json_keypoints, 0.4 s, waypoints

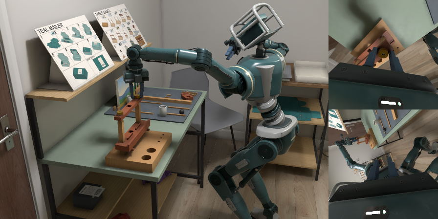R 300 -156 279, 1 87 -50, 1 -50 -87, 24. L 359 618 252, 1 0 -100, -56 -83 0, 36. Base. Camera -709 1743 835, 58 -72 -39, -79 -62 -3
{"right": {"points": [299.0, -260.3, 338.5, 300.1, -145.4, 297.5, 300.5, -167.3, 259.6]}, "left": {"points": [357.3, 618.3, 371.6, 343.2, 594.9, 251.5, 374.3, 640.9, 251.7]}, "base": [0.0, 0.0, 0.000]}

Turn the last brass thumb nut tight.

{"right": {"points": [298.8, -259.7, 338.5, 299.8, -144.8, 297.5, 300.2, -166.7, 259.6]}, "left": {"points": [357.1, 618.9, 371.3, 352.8, 610.2, 251.2, 364.1, 626.7, 251.3]}, "base": [0.6, 0.2, 0.000]}
